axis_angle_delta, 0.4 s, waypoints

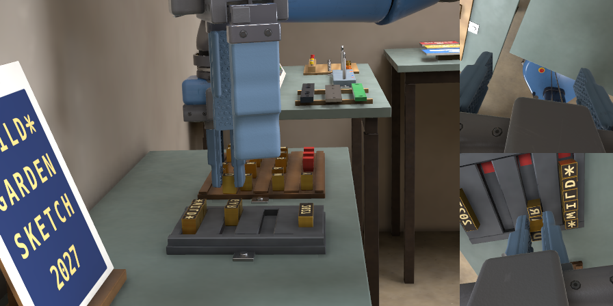R 511 -121 894, 0 -1 -100, 97 -26 0, 16. L 550 265 1028, 0 0 -100, 0 -100 0, 94. Base. Camera 630 779 1125, -13 -97 -22, -99 14 -5

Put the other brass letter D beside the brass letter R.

right position: 0.4 2.4 -0.9; rotation: 0.95 -0.30 0.11 0.3; gripper: 0.0
left position: 0.0 0.0 0.0
